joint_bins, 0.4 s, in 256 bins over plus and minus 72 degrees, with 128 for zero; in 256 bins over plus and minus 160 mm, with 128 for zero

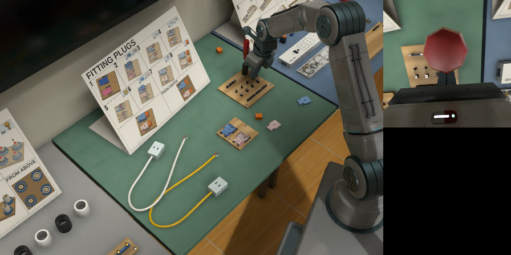R joints 47 40 7 93 -1 37 -24, 511 -388 798, 18 -6 -98, -31 -95 0, 0. Torso joints 412. Base. Camera 147 788 1932, 30 -57 -76, -90 -44 -2

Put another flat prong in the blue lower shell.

119 120 121 135 130 128 148 0 128 128 128 128
